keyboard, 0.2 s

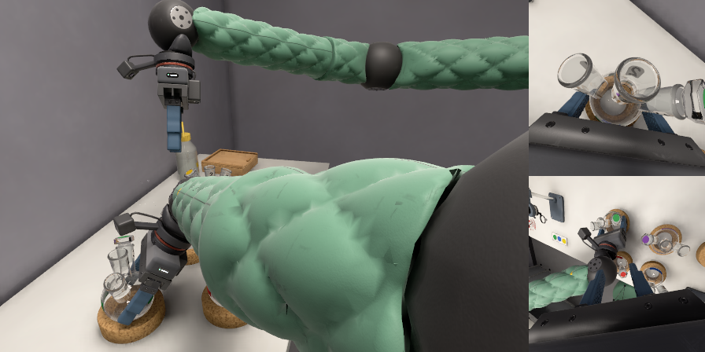R -164 177 543, -3 92 -40, -23 38 90, 43. L -246 411 425, -61 77 -19, -29 0 96, 84. Camera 463, -1 41 91, 100 3 0

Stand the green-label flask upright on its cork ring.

L> z17
